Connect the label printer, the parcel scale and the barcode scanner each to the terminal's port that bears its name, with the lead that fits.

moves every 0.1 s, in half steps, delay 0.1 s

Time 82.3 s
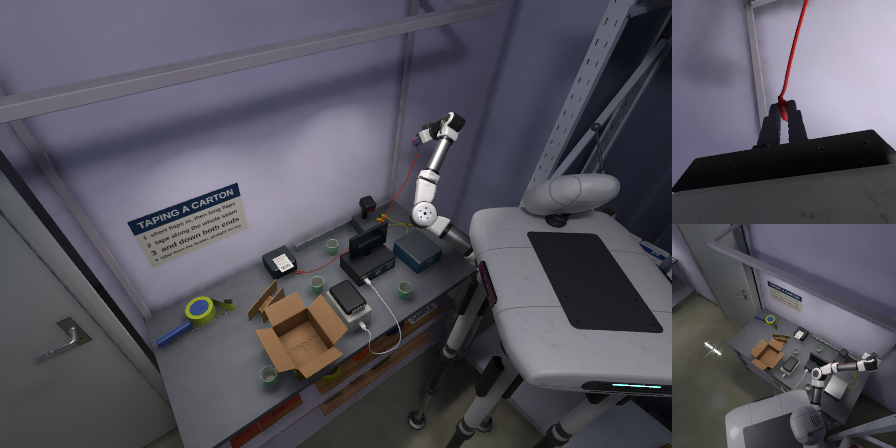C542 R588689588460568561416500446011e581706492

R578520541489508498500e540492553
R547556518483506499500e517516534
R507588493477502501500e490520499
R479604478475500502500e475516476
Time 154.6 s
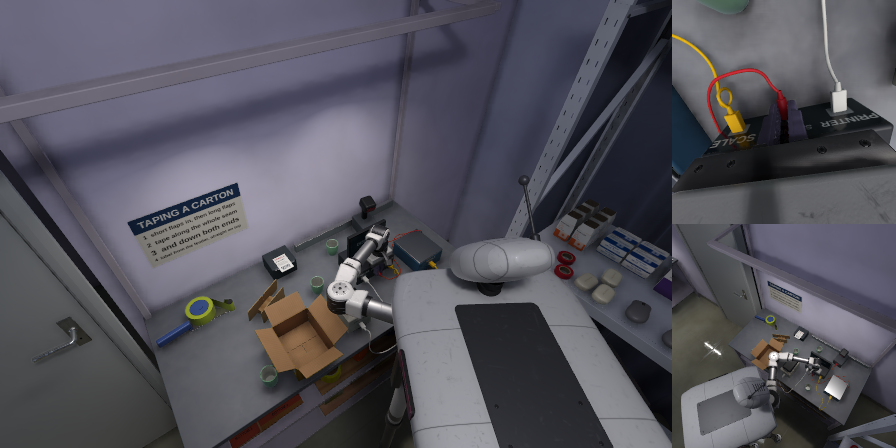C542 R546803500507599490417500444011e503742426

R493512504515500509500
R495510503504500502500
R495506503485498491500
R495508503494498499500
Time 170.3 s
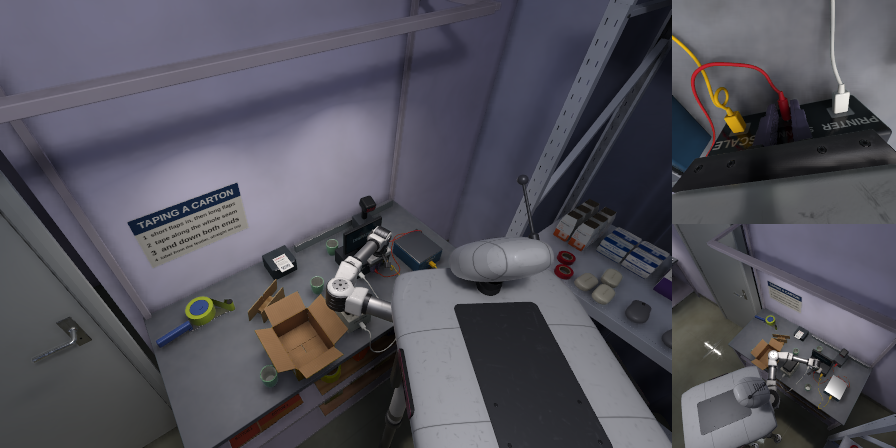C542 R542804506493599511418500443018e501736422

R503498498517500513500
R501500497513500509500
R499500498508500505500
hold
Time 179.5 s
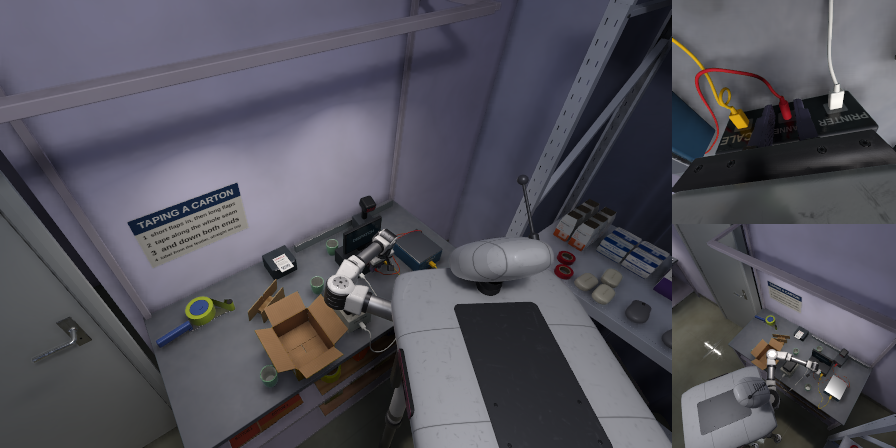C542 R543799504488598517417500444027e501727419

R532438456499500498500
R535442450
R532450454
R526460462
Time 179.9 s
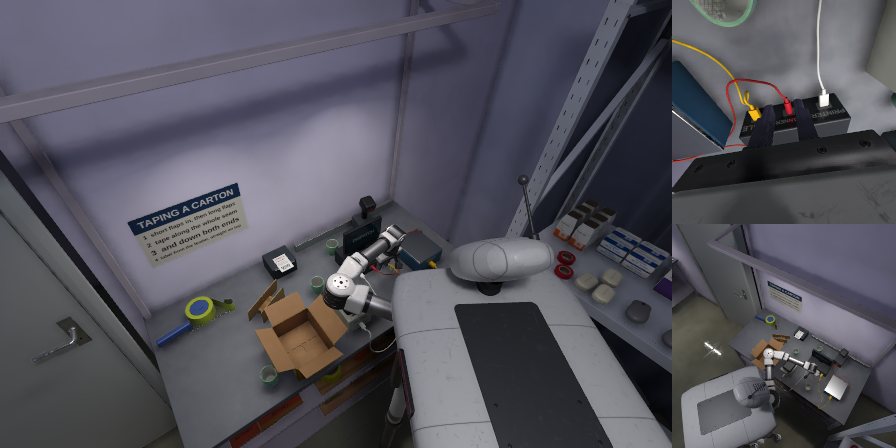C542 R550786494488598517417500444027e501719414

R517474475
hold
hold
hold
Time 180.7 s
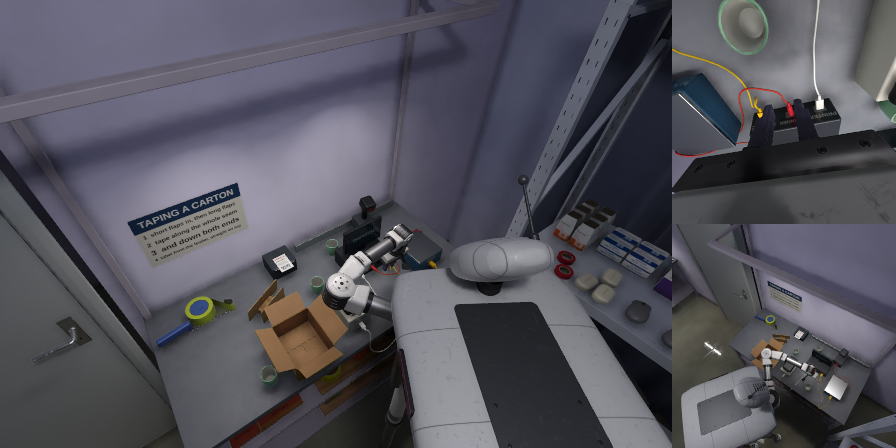C542 R553782489488598517417500444027e501717412

hold
hold
hold
hold
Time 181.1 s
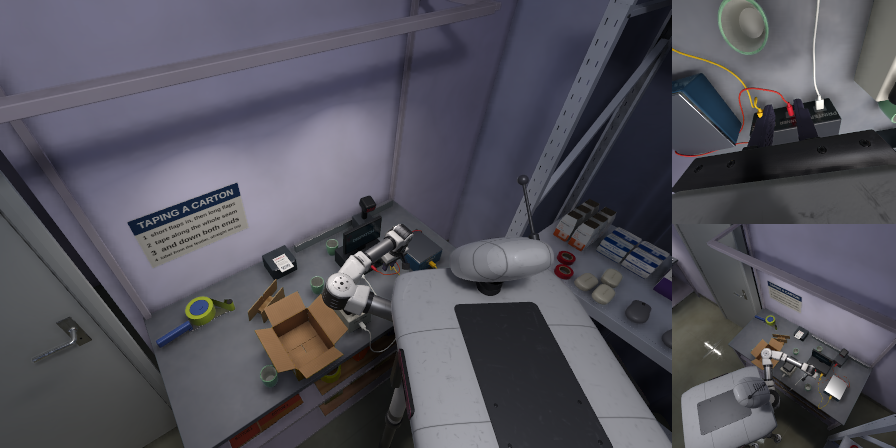C542 R553782489488598517417500444027e501717412

done
